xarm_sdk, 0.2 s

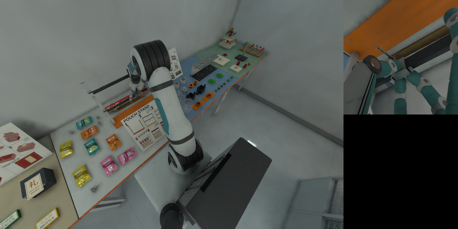R 685 -125 199, 29 -2 -96, 96 4 28, 14, tips 0 -14 146, 89 -29 145, 10 13 147, -9 12 147, -89 -29 145. Base. Camera -5 137 863, 42 -39 -82, -68 -73 0
arm.set_servo_cartesian([685.3, -124.9, 198.7, 163.5, 2.0, 91.7])
arm.set_gripper_position(77)
arm.move_thumb(0.0, -14.2, 146.3)
arm.move_index(88.6, -28.6, 144.8)
arm.move_middle(9.8, 12.7, 146.6)
arm.move_ring(-9.5, 12.0, 147.2)
arm.move_little(-89.0, -28.7, 144.7)
base.move(0.0, 0.0, 0.0)

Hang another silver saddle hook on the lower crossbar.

arm.set_servo_cartesian([685.9, -125.2, 198.5, 163.3, 2.0, 91.7])
arm.set_gripper_position(0)
arm.move_thumb(0.0, -7.3, 142.8)
arm.move_index(88.6, -28.5, 144.7)
arm.move_middle(9.6, 6.6, 144.0)
arm.move_ring(-8.7, 5.8, 144.3)
arm.move_little(-89.7, -29.0, 144.5)
base.move(0.1, 0.1, 0.0)
